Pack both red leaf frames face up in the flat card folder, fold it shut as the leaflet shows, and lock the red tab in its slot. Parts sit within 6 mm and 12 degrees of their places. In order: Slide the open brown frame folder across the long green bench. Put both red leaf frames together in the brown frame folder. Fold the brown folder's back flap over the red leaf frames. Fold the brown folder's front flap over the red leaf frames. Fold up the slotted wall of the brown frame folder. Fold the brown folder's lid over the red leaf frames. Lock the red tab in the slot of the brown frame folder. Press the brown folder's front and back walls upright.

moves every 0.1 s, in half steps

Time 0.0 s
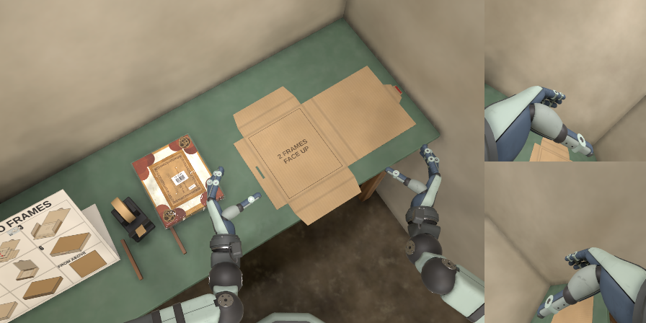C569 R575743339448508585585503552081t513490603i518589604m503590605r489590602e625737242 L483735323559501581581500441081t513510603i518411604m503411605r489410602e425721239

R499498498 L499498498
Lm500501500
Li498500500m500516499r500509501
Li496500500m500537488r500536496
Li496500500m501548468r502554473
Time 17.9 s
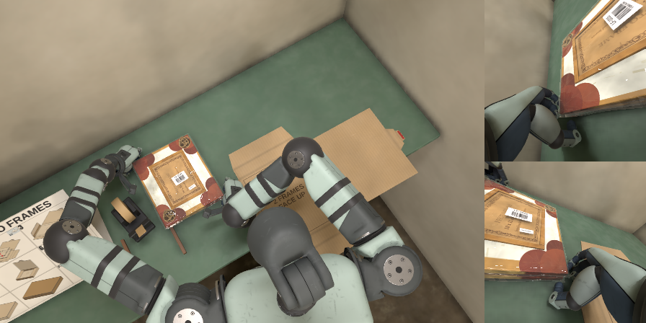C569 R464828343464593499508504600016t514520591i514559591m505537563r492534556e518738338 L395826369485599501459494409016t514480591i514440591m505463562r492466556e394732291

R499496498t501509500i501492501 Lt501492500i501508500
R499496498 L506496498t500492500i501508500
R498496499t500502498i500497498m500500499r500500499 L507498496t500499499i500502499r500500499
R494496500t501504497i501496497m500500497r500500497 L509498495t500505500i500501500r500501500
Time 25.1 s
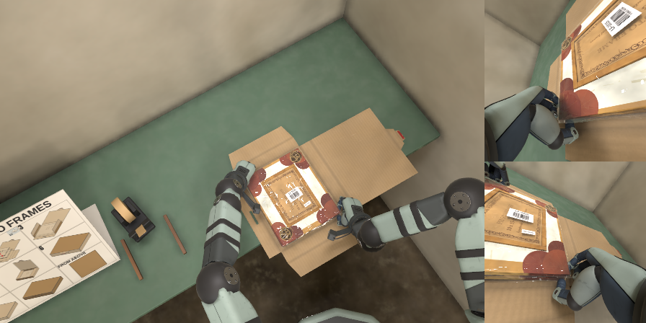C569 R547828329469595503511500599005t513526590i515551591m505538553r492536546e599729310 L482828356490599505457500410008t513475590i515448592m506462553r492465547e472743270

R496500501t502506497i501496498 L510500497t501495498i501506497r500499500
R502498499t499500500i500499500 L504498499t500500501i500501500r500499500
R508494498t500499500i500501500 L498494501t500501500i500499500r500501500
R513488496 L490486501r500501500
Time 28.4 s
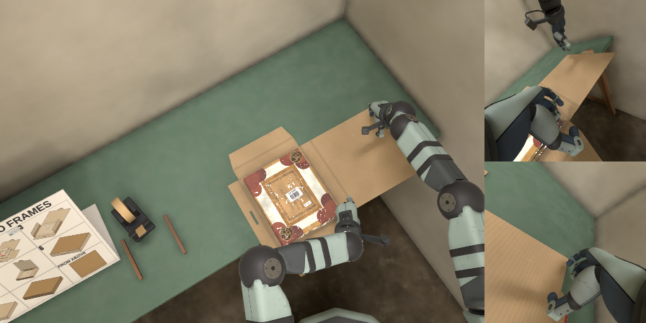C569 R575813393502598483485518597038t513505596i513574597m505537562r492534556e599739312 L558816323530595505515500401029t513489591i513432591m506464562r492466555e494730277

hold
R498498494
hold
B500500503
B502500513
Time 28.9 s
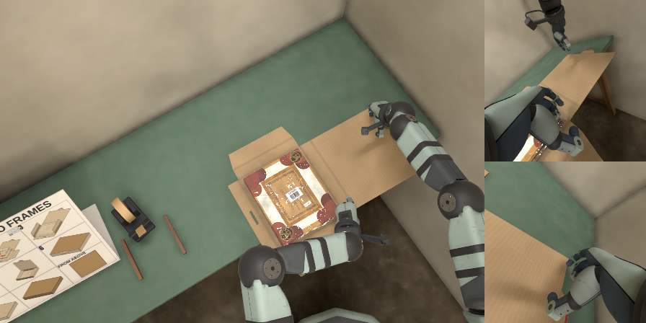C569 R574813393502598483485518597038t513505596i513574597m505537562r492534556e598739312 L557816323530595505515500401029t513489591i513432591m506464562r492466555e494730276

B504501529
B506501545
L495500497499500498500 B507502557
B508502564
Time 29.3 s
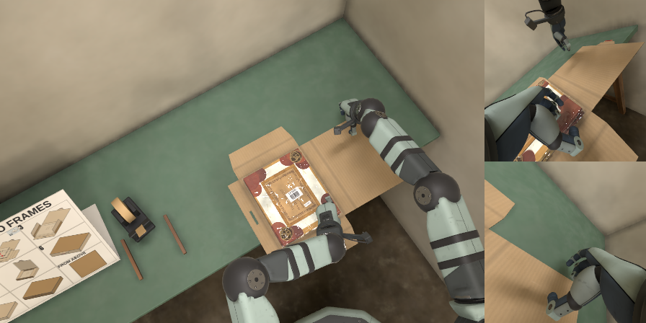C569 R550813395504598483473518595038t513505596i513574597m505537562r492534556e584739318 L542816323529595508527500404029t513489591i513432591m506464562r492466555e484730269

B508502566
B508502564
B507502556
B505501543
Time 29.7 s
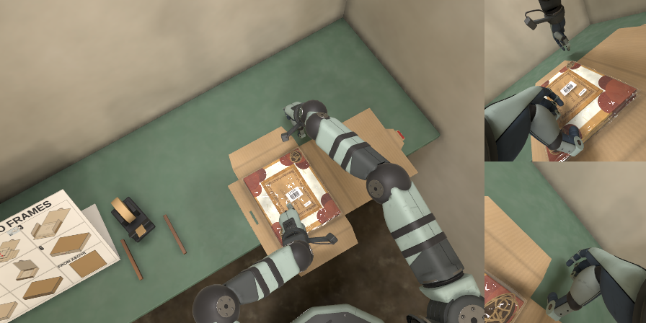C569 R512813392508598484456518588038t513505596i513574597m505537562r492534556e560739322 L518816320528595514545500411029t513489591i513432591m506464562r492466555e472730256

B503500527
hold
hold
hold
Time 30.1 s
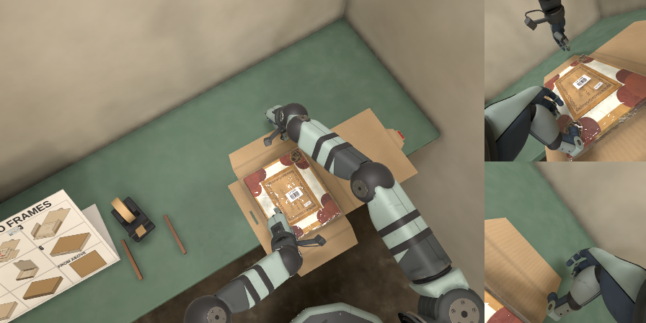C569 R503813390508598484452518586038t513505596i513574597m505537562r492534556e555739323 L512816318527595515549500413029t513489591i513432591m506464562r492466555e469730252

hold
hold
hold
hold
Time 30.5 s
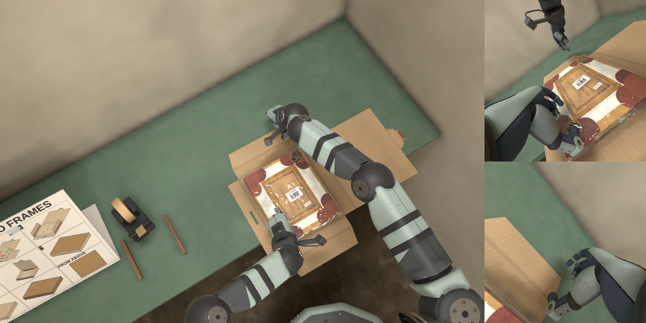C569 R503813390508598484452518586038t513505596i513574597m505537562r492534556e555739323 L512816318527595515549500413029t513489591i513432591m506464562r492466555e469731253

hold
L502518499
L502538501502500501500
L504538499505500503500
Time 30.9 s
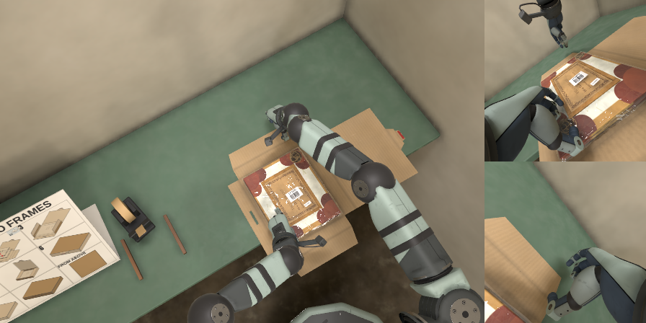C569 R503813390508598484452518586038t513505596i513574597m505537562r492534556e555739323 L513821319526595516549501413029t513489591i513432591m506464562r492466555e470733254

L501526498510500505500
L502514493515500508500i500500501
L504514491518500512500
L504516493515500510500
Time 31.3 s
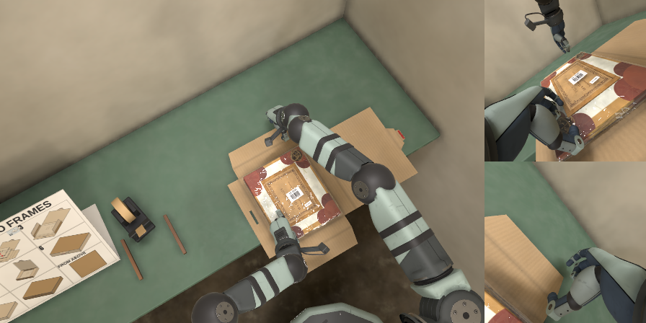C569 R503813389508598485452517586038t513505596i513574597m505537562r492534556e554739323 L513822318520594527549514414028t514488590i513432591m506464562r492466555e471736255

L502516493511500509500
L503514495506500507500
L501514498t498501500
Li499501501
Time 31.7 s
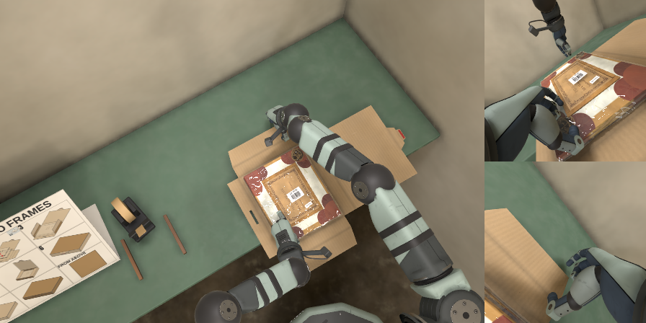C569 R503813389508598485452517586038t513505596i513574597m505537562r492534556e554739323 L513822318517593531548520415028t514488590i513432591m506464562r492466555e473737256

hold
R499504498
R493530496 Lt498502500
R487554491 Li500501501
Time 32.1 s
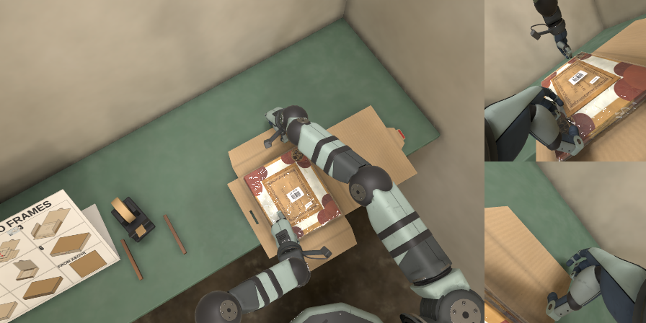C569 R503815389508598484452517586038t513505596i513574597m505537562r492534556e553742323 L513822318517593531548520415028t513488590i513432591m506464562r492466555e473737256

R496542478502498499500
R510510468
R516472470 L499514498495500497500i500500502
R515454473502500501500 L499514498490500493500t498501500
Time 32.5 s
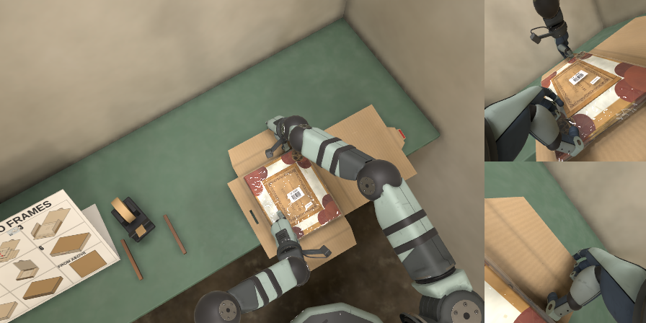C569 R504817384508599486451516586039t513505596i513576597m505537562r492534556e557737324 L513822318519594529549517414028t513489590i513433591m506464562r492466555e473736256

R517454466503500503500 L498512501483500490500
R524462454503500503500i500497500 L496512501478500488500i499499502
R532466443507498504500i500496500 L496512501478502488500
R535472434510498505500i500495500 L498512501482502488500
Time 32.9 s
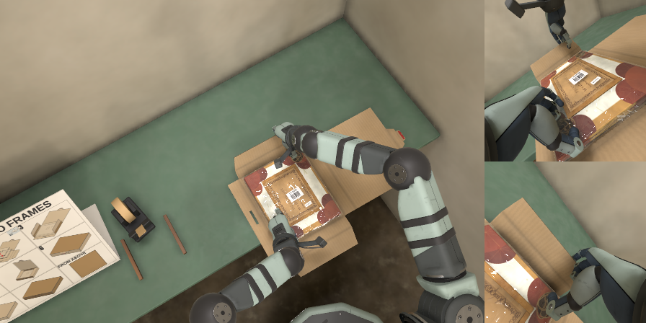C569 R510810374505599491451510586039t513505596i512576597m505537562r492534556e568723325 L513822319526595517549501413029t513490591i513434590m506464562r492466555e471735254

R536486431512500507500e561464503 L498514499487500491500i499498503
R536500436512500507500i500495500 L498514499490500495500t499499500i499497503
R521504458508500506500 Li499496503
R508504483 Li498494504
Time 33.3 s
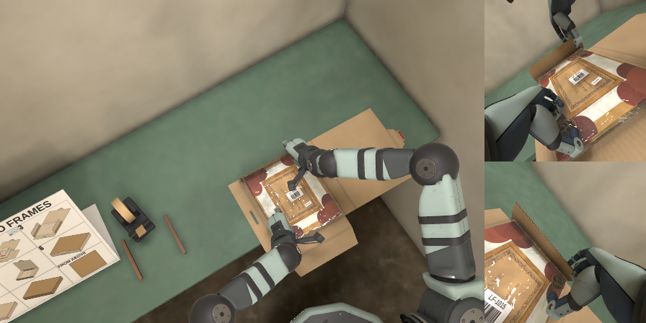C569 R515809364500600499451501587038t513505596i512574597m505537562r492534556e579717325 L512822320529595513550497413028t512490591i514436590m506464562r492466555e470735254

Ri501497500 Lt499499500i498493504
R499500498499500498500
Lt499498499i498492504
Ri500499500 Li498491504
R499502498t500501498i500500499 Li498490504
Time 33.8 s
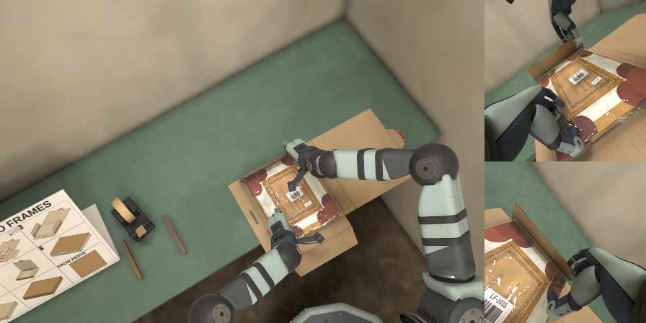C569 R516809363501600498451502587037t513505596i513573597m505537562r492534556e579717325 L513822320529595513550497413027t513489591i514435590m506464562r492466555e470735254

R507512490507500504500t500505495i500501500
R515524479515500508500t501508495 Lt499499500i497489505
R514532477515500508500t501510497
R512538482515500508500t501511498 Li497488505
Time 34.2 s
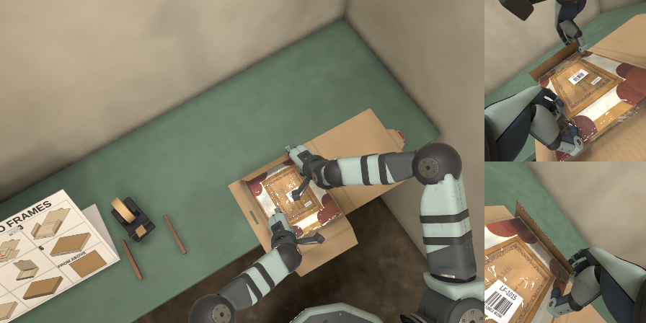C569 R517813361496600507451492587032t513512591i513577596m505537562r492534556e581719326 L513822320529595513550497413027t513488591i513435590m506464562r492466555e470735254

R509540487510500505500t501511499
R506538492505500503500t500502499i500493500 Lt499500499i497488504
R502526499i501491500m500500499r500500499 Li497487504
R499516504i501491500m500500498r500500498
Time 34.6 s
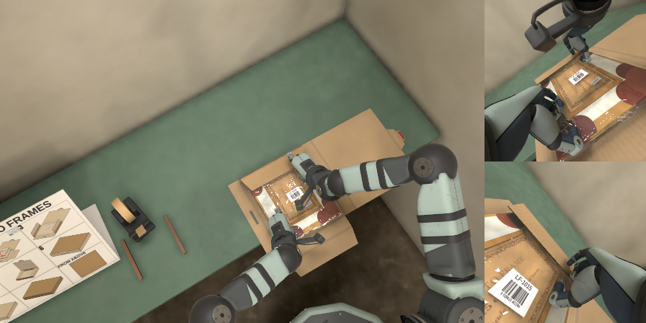C569 R518819359492599513451485586024t514519590i512575596m505537562r492534555e581723327 L513822319529595513550497413027t513488590i513434591m506464562r492466555e470735254

R499508504500500500500t500499500i501491500 Lt499501500i497486504
R499506504t500501500i501492500m500500498r500500498
R497506505502500499500t500502500m500500498r500501498 Lt500501500
R498506507504500501500t500503499i501493499 Li497485504
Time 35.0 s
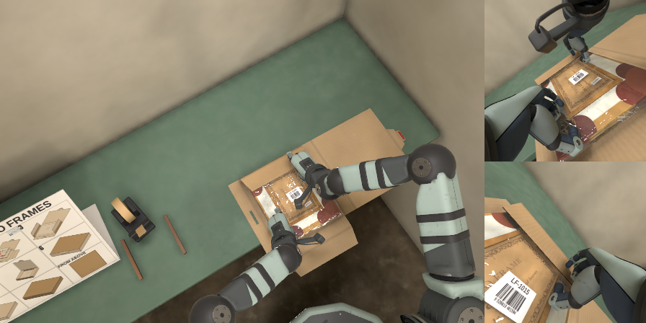C569 R517819360491599514452483586022t514518590i513569596m505537560r492534553e580723328 L513822319529595513550497413027t512489590i513434591m506464562r492466555e470735254

R496506507505500503500t500503499r500501498
R495506510505500503500t500503499i500494499m500500499
R490506517504498501500t500503499i500495498m500500499 L499516496
R486506525502498501500t501505499i501493496m500500499r500500499 Li497485503
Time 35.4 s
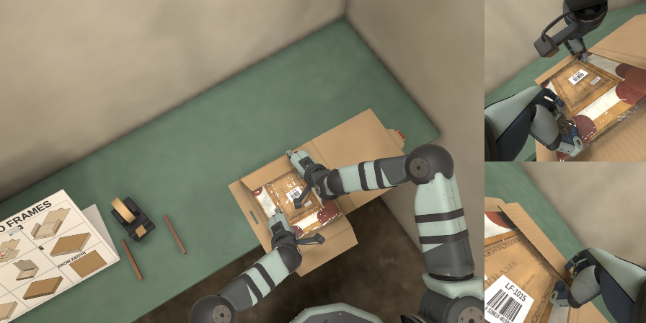C569 R516819363489598519452478585014t513522589i514561593m505537558r492535551e579725328 L513822319529595513550497413028t512489590i513433591m506464562r492466555e470735254

R483506528500500500500t502511498i502492495m500500499 L499516498i497485503
R483508528497500497500t502510498i501493496m500500499 L499516498
R483508528492500494500t502511498m500500499r500500499
R486510525490500493500t501510497i500495499m500500499
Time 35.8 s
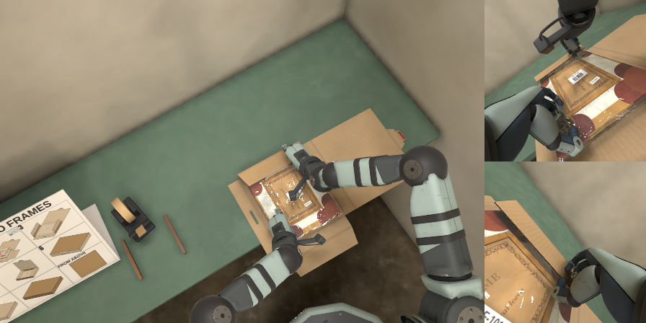C569 R513820368490598518451479585006t514528588i515555588m505537557r492535550e577726328 L513822319529595513550497413029t512489590i513431591m506464562r492466555e470735254

R487508520487500491500t501509497i500495500
R490506517485500492500t501509496i500495500m500500499 L498512499496502499500
Rt502509496i501494500m500501498r500501499 L501496496500506500500i498487504
R497504505t501506498i500497501r500501498 L504476491503508503500
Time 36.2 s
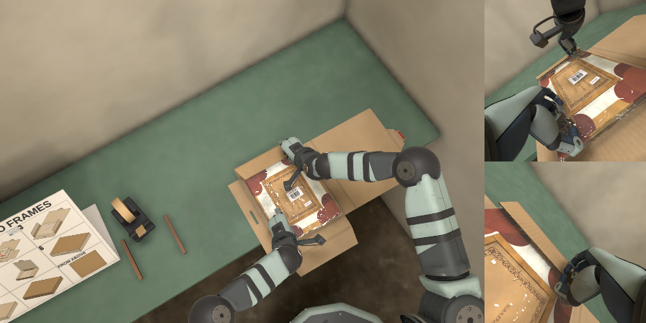C569 R511821371495599509451490586000t515534587i516550587m506537556r492535550e574727328 L513821319528595513549498413030t512489590i512429592m506464562r492466555e470734254

Rt500503500i500500502m500500498 L511464480507510504500i499494501
Rt500500501i499503503m500500499 L518460470509512504500i501507498e487474485
L524468462510512505500i502512497e490482488
Rm500500501 L526480459510512505500i502511497
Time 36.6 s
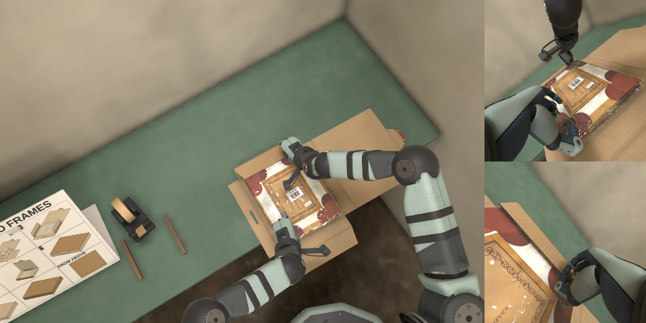C569 R511821372495600509451490586000t515535588i516550589m506537554r492536548e574727328 L516814313526595517541505409031t512489590i512426593m506464562r492466555e468728251

Rt500500501r500500501 L527490457510512505500
Ri500502502m500499502r500499502 L527498457510512505500
Rt499499501i499502502m500499503r500499503 L527506457510512505500
R499500498m500500503r500499503 L527512457510510505500
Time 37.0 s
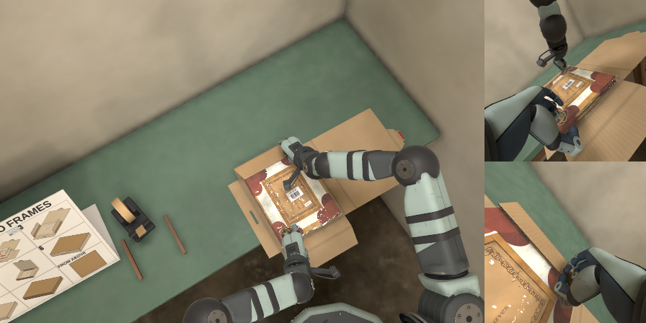C569 R511821372495600508451490586000t515534589i515551590m506537556r492535550e574727328 L522813305524594523532514406028t512489590i513432591m506464562r492466555e469727251

Ri499502502m500500503r500499503 L527518457510510505500
Rm500500503 L526522459510512505500
Rr500500502 L522528462510512505500
Ri500502501m500500502 L519534465510510505500
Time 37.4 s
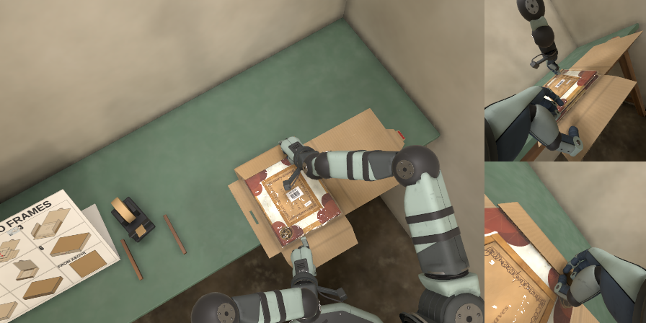C569 R511821372495600508451490586000t515533590i515552591m506536559r492534552e574727328 L526817297522594527524522405028t512489590i513432591m506464562r492466555e473731255

L517540472510510505500
Rr500500501 L513542480510510505500
Rm500500501 L504524491506506505500e524496510
L501506496502502501500e509494502
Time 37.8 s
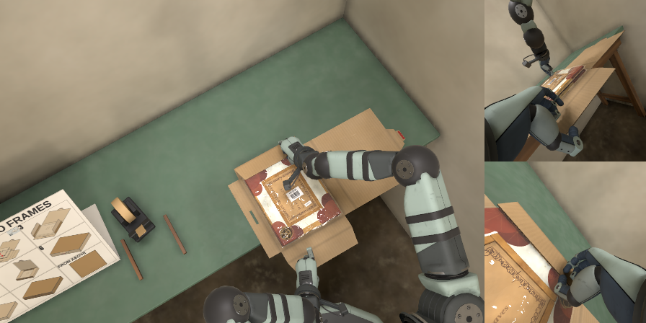C569 R511821372495600508451490586000t514533590i515553591m506536561r492534554e574727328 L529826292521592532516529406028t512489590i513432591m506464562r492466555e477734258

Le507494502
Le504496501
hold
hold
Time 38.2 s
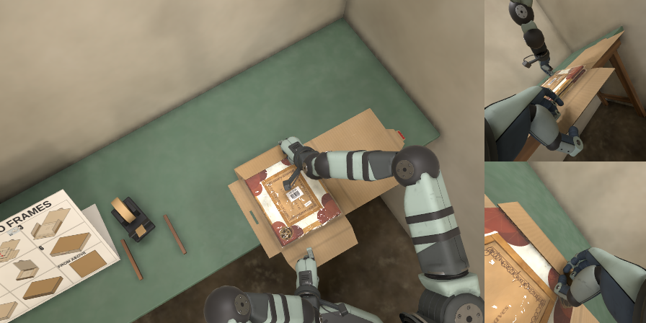C569 R511821372495600509451490586000t514533590i515553591m506536561r492534554e574727328 L529826292521592532516529406028t512489590i513432591m506464562r492466555e478734258

R505488488490500495500t500499501r500500501 L500500500e500498500
R513476480483500490500t500494502i499505501m500500501 L500504500e498502499
R515470473487500491500t498486502i498510501 L499506498e500502500
R514470469495498497500t498481500i498513500 L499504498502502501500e501502502
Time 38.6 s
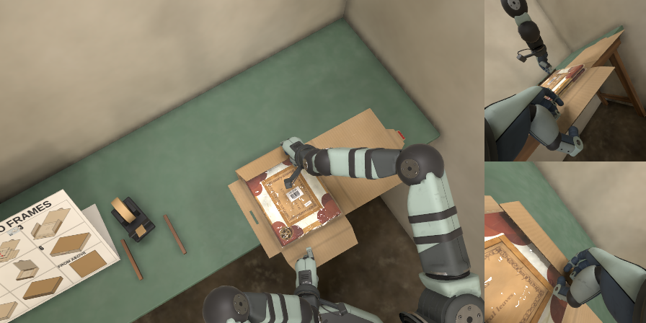C569 R513817368500600500450500587007t514528592i514557592m506536562r492534555e576723327 L529827293521592532516529406028t512489590i513432591m506464562r492466555e477735258

R510482470497488503500t497484500i498511500 L499504498e505498503
R506496471493476506500t499490499i499508499 L499504498e507498504
R503504474490470507500i500505499 L502504499e507500504
R501504475490470507500t501498499i500503500 L500504500502500499500e505502503
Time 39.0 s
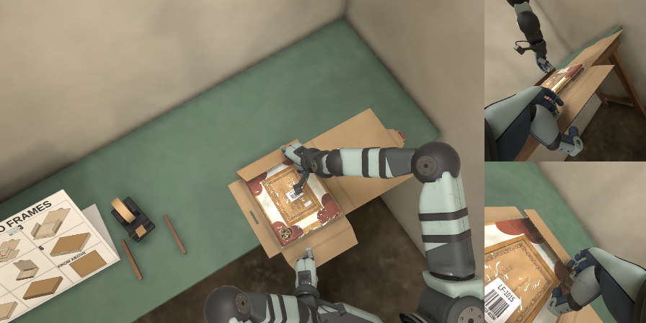C569 R515816362497600495438502579028t512512591i513569591m506536562r492534555e583721327 L529828293521592533515530406028t512489590i513432591m506464562r492466555e478735258

R501504475492470509500 L498504501
R501504475492468509500 L498504499
R503504474490468507500i500499500 L499506498e501506502
R503504474490470507500i500498500e525520507 L500506500502500501500e496510501
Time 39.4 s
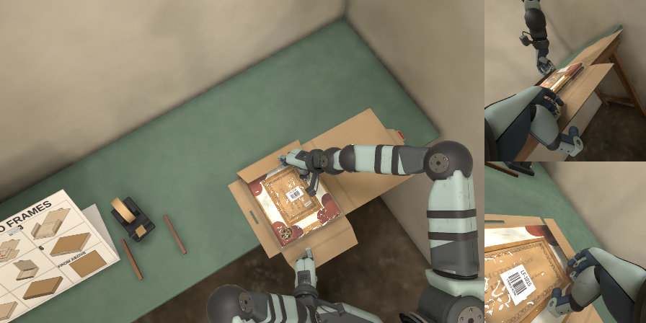C569 R515817357493599487421503562030t513511590i513571591m506536562r492534555e590723328 L529829293521592534515531406028t512489590i513432591m506464562r492466555e478736258

R501504475492470509500i500498500 L500504500
R501506475492470509500i500498500 L501504498
R503504474490470507500 L499504498
R502506477490472507500i500499500 L496504501e507500502
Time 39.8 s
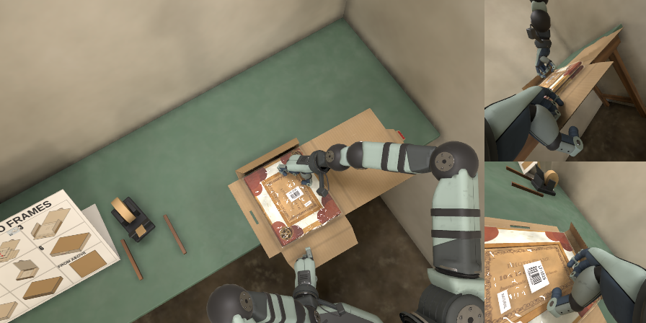C569 R515818352491598480411501545029t513511590i513569591m506536562r492534555e594727329 L529830294520592535515532406028t512489590i513432591m506464562r492466555e479737259

R502520485495482506500 L490498515e493496496
R500530494 L481488528e483488490
R501522496500500500500 L482462530498500499500
R502510493 L486440525493500498500
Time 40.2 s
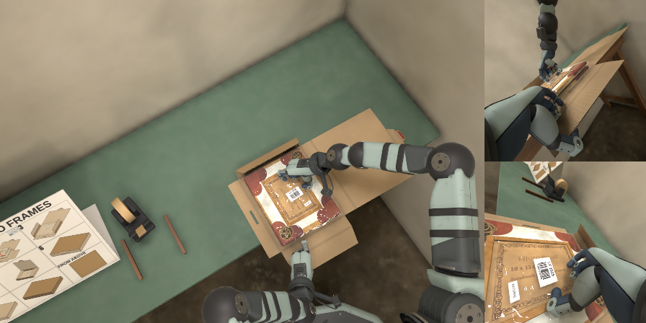C569 R516821350491597476406499535029t513511590i513568591m506536562r492534555e593730330 L526827299521592534515531406029t513489591i513432591m506464562r492466555e475734256

L480430533487500498500
R503510495 L471434546480500497500
L463446560474498495500
L459462568469498494500t500498499
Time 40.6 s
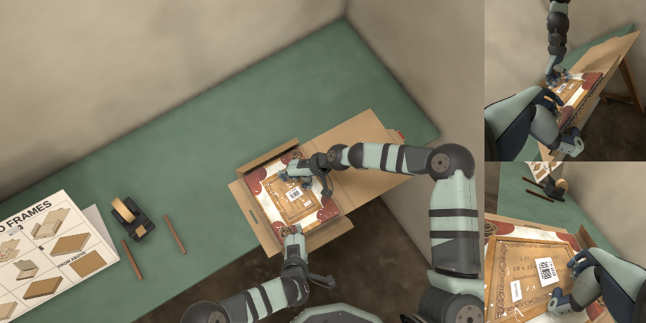C569 R516821350491597476406500534028t512512590i513568591m506536562r492534555e593730330 L522815305522595523515520403030t513490591i513432591m506464562r492466555e468724250

L459482568469500494500
Rt501498501 L461498561474500495500
L477502536484500496500t499499500
L491500511
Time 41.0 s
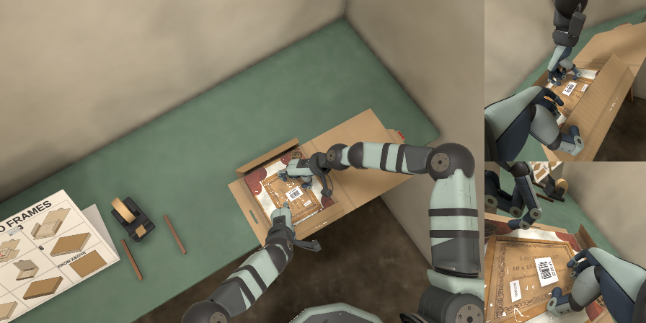C569 R516821350491597476406500534028t513512590i513568591m506536562r492534555e593730330 L514813319526597504516499401028t514489590i513432591m506464562r492466555e469723250

hold
hold
R502512493t500498500 L493504506494500500500i500502500
R501516496 L487510514489500499500i500505500
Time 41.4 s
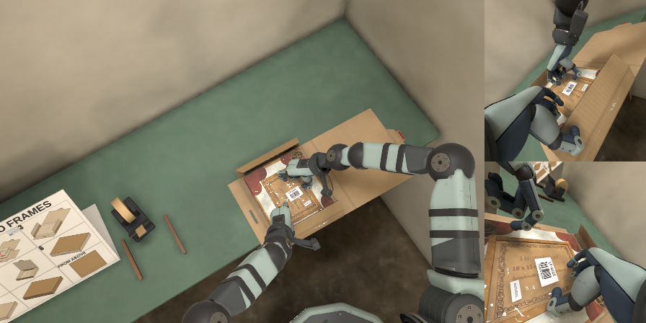C569 R516821350491597476406500534028t513512591i513568591m506536562r492534555e593730330 L514813319526596502516498401029t514489591i513432591m506464562r492466555e469723250

L484518517485500498500i501508500
Rt501497500 L482524516484500496500i501510500
Rt501497501 L484532515487500498500t498496499i500501500
L486536510489500499500t498494499i500499499m500500499r500500499
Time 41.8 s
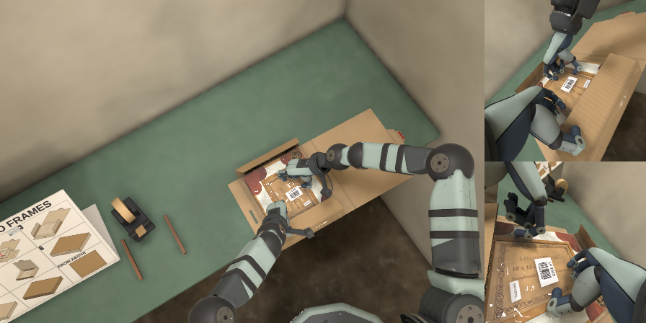C569 R515821350491597476406500534029t513511590i513568591m506536562r492534555e592730330 L511818323528595490515485402024t515489591i514441591m506464562r492466555e471727253

L492526502492500500500t498493499i500500499m500500498
L496514495492500500500t499492499i501504499r500500498
L500506492491500498500t500493499m500500498
L500504494491500498500t500494499i501504499m500500498r500499498
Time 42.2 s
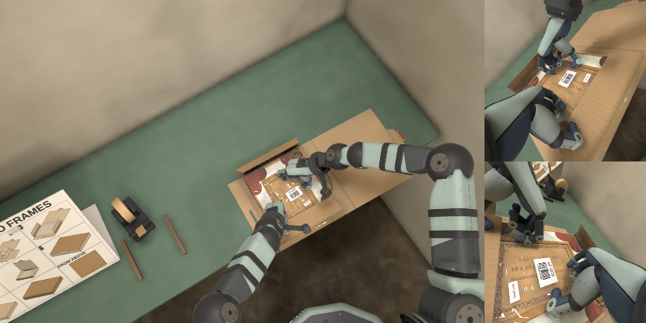C569 R515821350491597476406500534029t513510591i513568591m506536562r492534555e592730330 L511821323529594483515478404017t514482589i515442590m506464560r492466553e473730254

Rt500499500 Lt500494499i500504499
L501502496t500494500i500505499
R503516495 L506502486502500501500t500493499i500505499m500500499r500500499
L515502473504500501500t501493499i501505499r500500499
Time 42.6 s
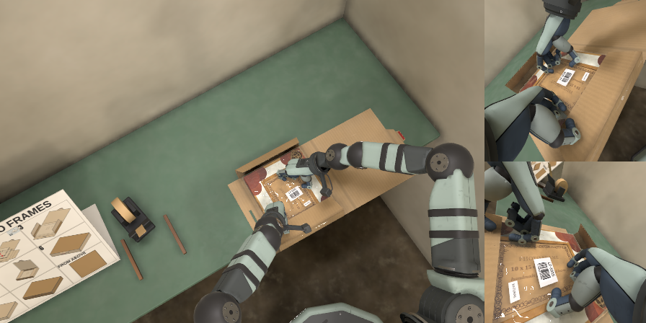C569 R515821350491597476406500534029t513510590i513568591m506536562r492534555e592730330 L511821321529594482515477404007t514475588i515448589m506464558r492465552e473729254

R503516495500502500500 L519504465504500501500t501494499i501505499m500499499r500500499
L519504465504500501500t500504502i499496503m499500504r500501504e485502492
R503516495 L520508467509500502500t500506503i499495503e485504492
Rt499500500 L516508470515500502500t499508504
